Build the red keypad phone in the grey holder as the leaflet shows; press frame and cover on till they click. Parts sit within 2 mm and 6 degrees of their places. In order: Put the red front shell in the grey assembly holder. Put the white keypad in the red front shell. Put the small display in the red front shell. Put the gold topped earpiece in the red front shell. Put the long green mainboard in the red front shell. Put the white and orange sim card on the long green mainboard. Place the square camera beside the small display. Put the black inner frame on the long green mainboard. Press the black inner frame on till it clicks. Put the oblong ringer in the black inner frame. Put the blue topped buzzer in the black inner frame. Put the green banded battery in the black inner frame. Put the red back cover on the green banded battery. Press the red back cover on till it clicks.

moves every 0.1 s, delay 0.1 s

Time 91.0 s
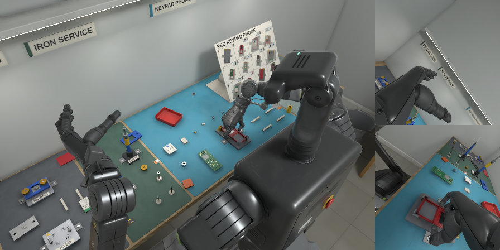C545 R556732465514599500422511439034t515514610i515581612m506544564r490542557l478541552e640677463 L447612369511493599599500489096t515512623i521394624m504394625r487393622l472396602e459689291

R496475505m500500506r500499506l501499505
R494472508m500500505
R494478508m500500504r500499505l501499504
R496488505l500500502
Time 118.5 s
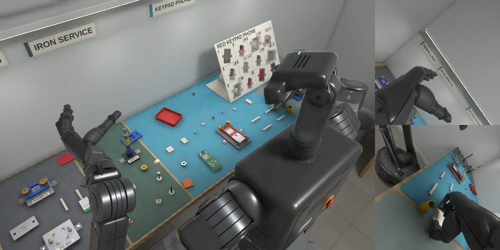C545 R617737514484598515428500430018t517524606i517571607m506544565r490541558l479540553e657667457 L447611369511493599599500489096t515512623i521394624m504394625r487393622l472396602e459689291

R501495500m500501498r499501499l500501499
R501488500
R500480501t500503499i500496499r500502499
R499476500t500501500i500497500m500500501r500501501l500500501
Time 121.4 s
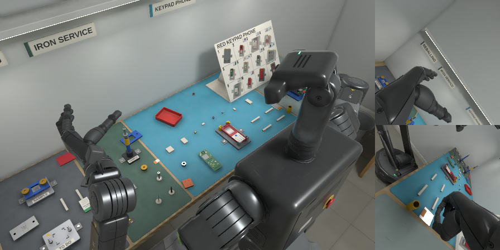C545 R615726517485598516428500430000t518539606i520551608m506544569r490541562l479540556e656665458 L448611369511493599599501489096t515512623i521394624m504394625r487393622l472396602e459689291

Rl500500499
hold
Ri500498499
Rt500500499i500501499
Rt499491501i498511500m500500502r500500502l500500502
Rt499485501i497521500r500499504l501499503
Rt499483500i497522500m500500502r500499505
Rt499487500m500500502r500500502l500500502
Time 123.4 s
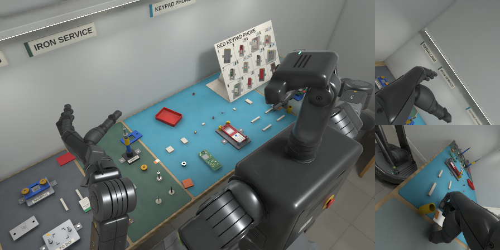C545 R618737514486598517422500438025t516519607i516574607m506543575r490540566l479539560e660666455 L448611369511493599599501489096t515512623i521394624m504394625r487393622l472396602e459689291

Ri500501501
hold
Rt501503500i500498501
Rt501505500i500496501
R500501500
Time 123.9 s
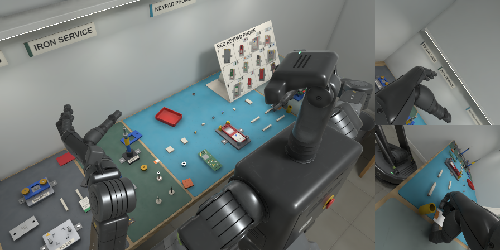C545 R617737514486598517422500438024t516520607i517574607m506543575r490540566l479539560e660666455 L448611369511493599599501489096t515512623i521394624m504394625r487393622l472396602e459689291

Ri500495501
R501501501
Rt500502500i501495500
Rt500503500i500495500
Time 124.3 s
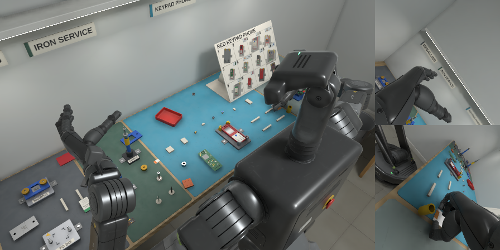C545 R617737514486598517422499438019t517523607i517570608m506543575r490540566l479539560e660666455 L447611369511493599599500489096t515512623i521394624m504394625r487393622l472396602e459689291

Rt500499499i500499499
Rt500502499i501497499m500500498r500501499l500500499
Rt500504498i501495498m500500497r500500497l501500497
Rm500500497
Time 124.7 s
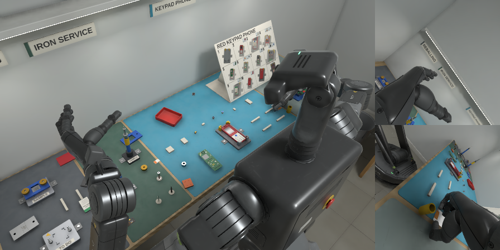C545 R617737514486598517422500438019t517523606i517570607m506543573r490540565l479539559e660666455 L448611369511493599599500489096t515512623i521394624m504394625r487393622l472396602e459689291

Rt501505499i501494499m500500497r500500497l501501497
Rm500500497r500500497l501500497
Rm500500497r500500497l500500498
Rt500505498m500500497r500500497l500500498
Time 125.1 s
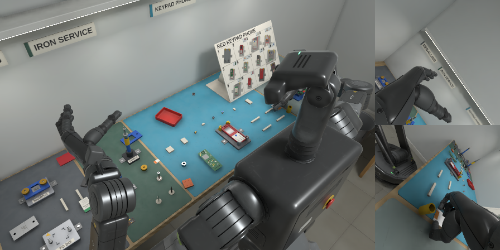C545 R617737514486598517422500438019t517523607i517570607m506544569r491540561l480539555e660666455 L448611369511493599599500489096t515512623i521394624m504394625r487393622l472396602e459689291

hold
Rm500500497r500501497l500501498
hold
R500500500m500500497r499501498l500501498
R500497500
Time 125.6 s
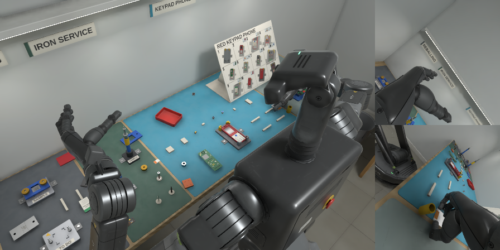C545 R617737514486598517422500438018t517523607i517570607m506544565r491541557l479540552e660666455 L448611369511493599599500489096t515512623i521394624m504394625r487393622l472396602e459689291

R500492500
R500483500i500495498m500501499r500502499l500501499
R499477500t500502499i500497499m500501500r500502500l500501500
R499476500m500501502r500501501l500500502
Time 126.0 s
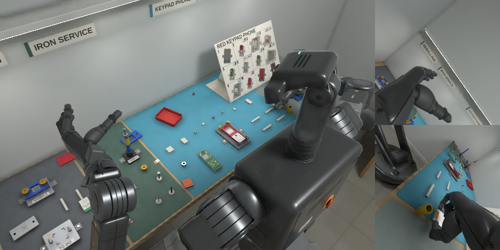C545 R618733514486598517422500438019t517523607i517570608m506544563r490542556l478541551e661664454 L448611369511493599599501489096t515512623i521394624m504394625r487393622l472396602e459689291

R499480500m500500503r500499503
R499487501t500502499i500497499l501499502
R499494500t500502500i500497500
Rt500504501i500496501m500499508r500499507l501498507
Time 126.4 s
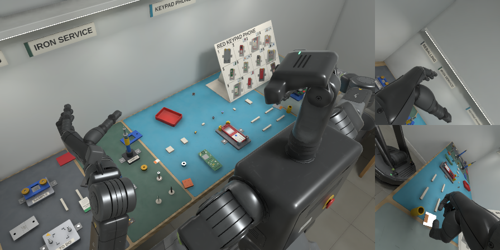C545 R618726514486598517422500438014t517526605i517566607m506544566r490541559l479541553e662661454 L448611369511493599599501489096t515512623i521394624m504394625r487393622l472396602e459689291

Rt500504501i500496501m500499508
Ri500496501
Rt500503500i500495500l500500501
Rt501503500i501495500
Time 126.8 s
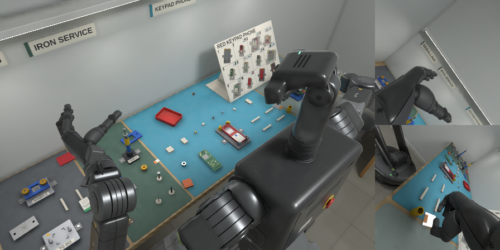C545 R618726514486598517422500438007t517530606i518561608m506543574r490541566l479539560e662661454 L448611369511493599599501489096t515512623i521394624m504394625r487393622l472396602e459689291

Rt501503500i501494500
Rt500503500i501495500
Rt500503500i501495500
Rt499503500i500496500
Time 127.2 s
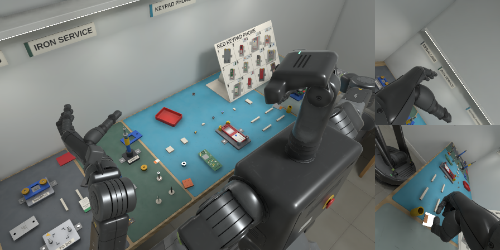C545 R618726514486598517422500438000t518534607i519554608m506543574r490541566l479539560e662661454 L448611369511493599599501489096t515512623i521394624m504394625r487393622l472396602e459689291

Rt500503500
R498496501t500504500
R497492502i500499499
Rt500505499
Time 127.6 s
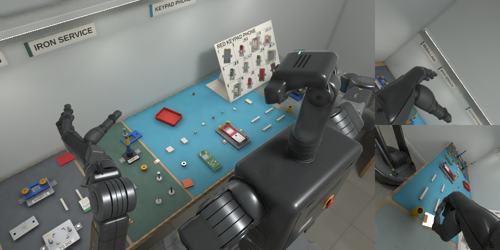C545 R617726514486598517422500438000t518538607i519552608m506543574r490541566l479539560e662661454 L448611369511493599599501489096t515512623i521394624m504394625r487393622l472396602e459689291

Rt500505499
Rt500502498i500497498
Ri501497498m500500498r500500499l500500499
Rt500496500i500502499m500500499
Rt499488502i498514501
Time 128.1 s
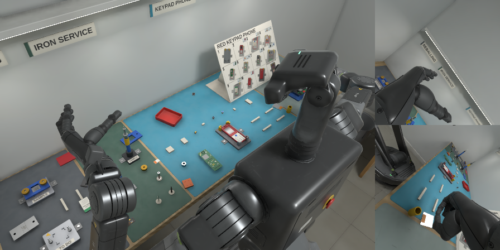C545 R617724514486598517422500438000t517540606i519551608m506543573r490541566l479539560e662661454 L448611369511493599599501489096t515512623i521394624m504394625r487393622l472396602e459689291

Rt499482502i497522501m500500502r500500501l500500501
Rt499484501i497519500
Rt500490500i499510499
Rt500496498
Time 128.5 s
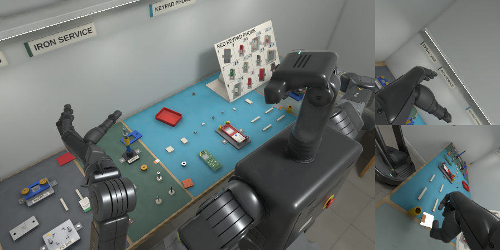C545 R617724514486598517422500438019t516523608i517571608m506543574r490541566l478539560e662661454 L448611369511493599599501489096t515512623i521394624m504394625r487393622l472396602e459689291

hold
R499500500500499499500
R499506502497494496500
R497515505493489492500
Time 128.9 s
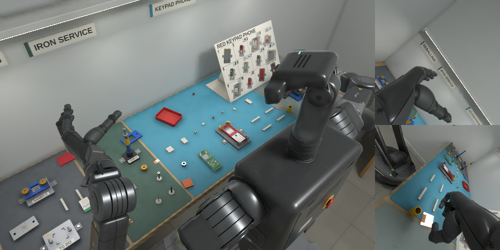C545 R617724514487598517422500437025t516519606i516575608m506543575r490541566l478539560e662661454 L448611369511493599599501489096t515512623i521394624m504394625r487393622l472396602e459689291

R496524508490484489500
R495527509489483488500
R495523506491487491500
R497516502
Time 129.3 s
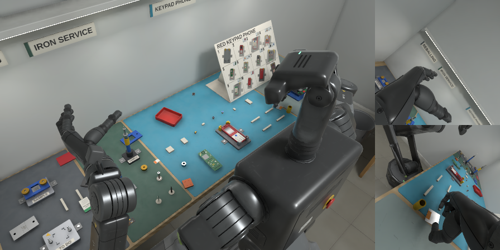C545 R617733517496600504435501424025t516519606i516575607m506543575r490541566l478539560e645670463 L448611369511494599599500489096t515512623i521394624m504394625r487393622l472396602e459689291

R500509499
hold
hold
hold
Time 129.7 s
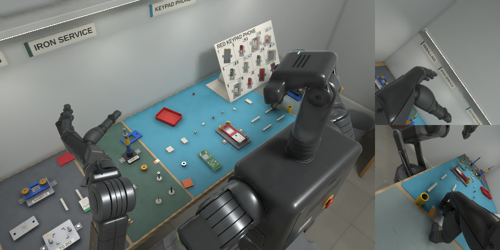C545 R616737517500600500439500421025t516519606i517574607m506543575r490541566l478539560e636672466 L447611369511493599599500489096t515512623i521394624m504394625r487393622l472396602e459689291

Ri500501501
Rt500503501i500496501
hold
Rt500503500i500496501
Rt501503500i501495501
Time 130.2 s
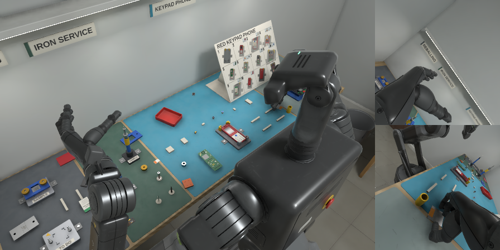C545 R616737517500600500439500421022t516521607i517572607m506543575r490541566l478539560e636672466 L447611369511493599599500489096t515512623i521394624m504394625r487393622l472396602e459689291

hold
Rt501503500i501495500
Rt500500499i500498499m500500499l501500499
Rt500503498i500496498m500500498r500500498l501501498
R501499501t500503499m500500497r500500497l501500497
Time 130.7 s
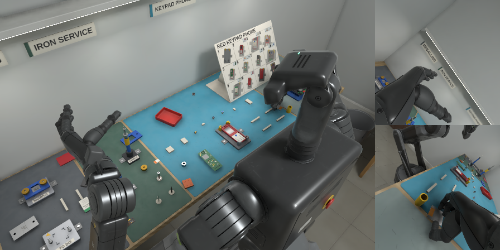C545 R616737517500600500439500421019t517522606i517569607m506543574r490541566l479539559e636672466 L447612369511493599599500489096t515512623i521394624m504394625r487393622l472396602e459689291

R501494501t500504499m500500497r500500497
R500488500t500504499i501494499m500500497r500500497l500500497
R500480500t500505498m500500497r500500497
R500476500i501493498m500500497r500500497l501501498
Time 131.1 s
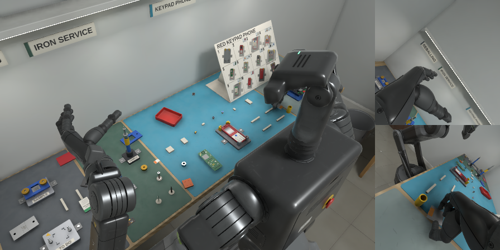C545 R616734517500600500439500421018t517523607i517569608m507543570r490540562l479539556e637672466 L448611369511493599599500489096t515512623i521394624m504394625r487393622l472396602e459689291

R500477500m500500497r500500497l501501498
R500482499
Rm500500497r500501497l500500498
R499496500
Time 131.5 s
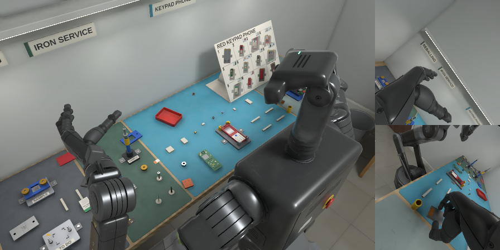C545 R616727517500600500439500421018t517523607i517569608m507544567r490541559l479540553e641669466 L448611369511493599599501489096t515512623i521394624m504394625r487393622l472396602e459689291

hold
Rm500501498r499501499l500501499
R499498499
R496489496
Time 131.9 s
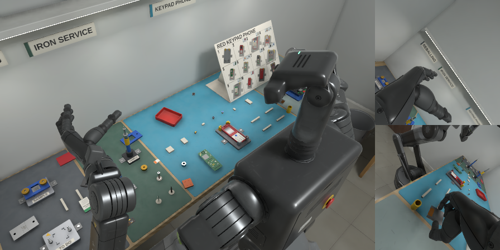C545 R616726517500600500439500421019t517523607i517569608m507544564r490542557l479541552e641669466 L448611369511493599599500489096t515512623i521394624m504394625r487393622l472396602e459689291

R491478493501500500500m500501499r500501499l500501499
R484469487505501501500
R477466481510502503500e539483484
R472469476515503504500e545476478
